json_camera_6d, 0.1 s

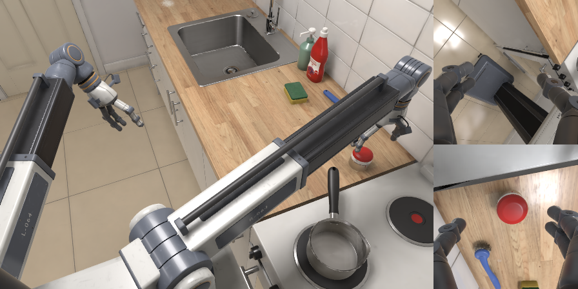R 469 -10 951, 3 66 75, -97 20 -14, 107, tips 0 -63 145, 12 62 146, -12 62 146. L -266 -64 974, 52 66 54, 73 -1 -68, 83, tips 0 51 146, 12 -50 147, -12 -50 147. Camera 1755, -4 -66 -75
{"right": {"position": [0.469, -0.010, 0.951], "rotation": [0.242, 0.727, -0.643, -0.970, 0.199, -0.140], "gripper": 0.107, "thumb": [0.000, -0.063, 0.145], "index": [0.012, 0.062, 0.146], "middle": [-0.012, 0.062, 0.146]}, "left": {"position": [-0.266, -0.064, 0.974], "rotation": [0.442, -0.749, 0.493, 0.734, -0.014, -0.679], "gripper": 0.083, "thumb": [0.000, 0.051, 0.146], "index": [0.012, -0.050, 0.147], "middle": [-0.012, -0.050, 0.147]}}

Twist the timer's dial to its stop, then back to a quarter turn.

{"right": {"position": [0.485, 0.000, 0.959], "rotation": [0.251, 0.726, -0.641, -0.967, 0.213, -0.138], "gripper": 0.107, "thumb": [0.000, -0.063, 0.145], "index": [0.012, 0.062, 0.146], "middle": [-0.012, 0.062, 0.146]}, "left": {"position": [-0.260, -0.063, 0.975], "rotation": [0.473, -0.758, 0.450, 0.691, 0.002, -0.723], "gripper": 0.084, "thumb": [0.000, 0.051, 0.146], "index": [0.012, -0.050, 0.147], "middle": [-0.012, -0.050, 0.147]}}
